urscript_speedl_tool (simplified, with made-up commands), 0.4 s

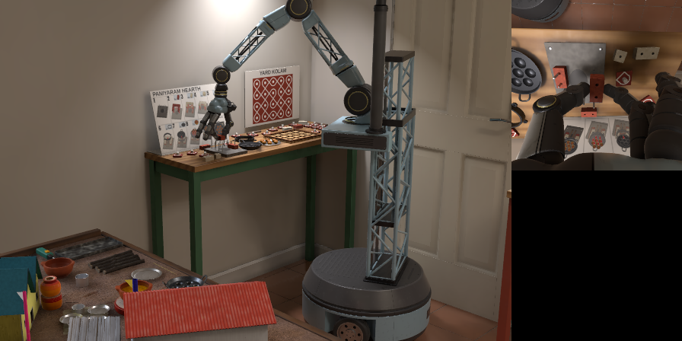R -169 674 3245, -4 100 -3, -75 -5 -66, 21, tips 0 -23 176, 30 106 171, 0 21 178, -30 106 171. Base. Camera 770, 0 25 97, 100 0 0

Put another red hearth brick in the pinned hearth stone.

speedl(in_tool([-0.001, -0.005, 0.003, 0.00, 0.00, -0.07]), a=5)
rq_move(245)
set_thumb([0.000, 0.000, 0.000])
set_index([0.000, 0.000, 0.000])
set_middle([0.000, 0.000, 0.000])
set_ring([0.000, 0.000, 0.000])
set_base([0.000, 0.000, 0.000])
